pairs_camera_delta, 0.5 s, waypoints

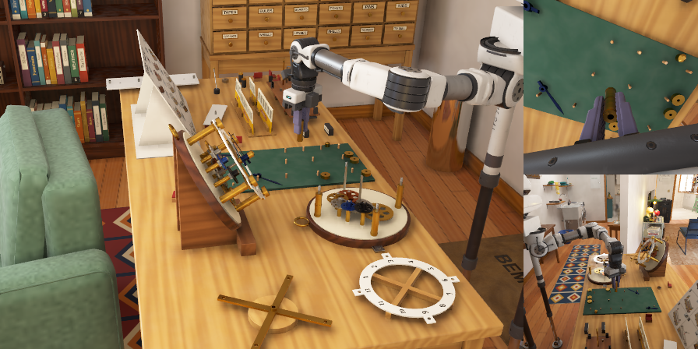R 109 -130 1785, -3 88 48, 71 -32 63, 15. Base. Camera 848, 2 -88 -48

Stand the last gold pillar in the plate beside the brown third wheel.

position x=+101 y=+48 z=-171 rotation rx=-0.2 ry=+0.9 rz=+0.5 grip=-15 | base forward=+0 left=+0 turn_left=+0.0
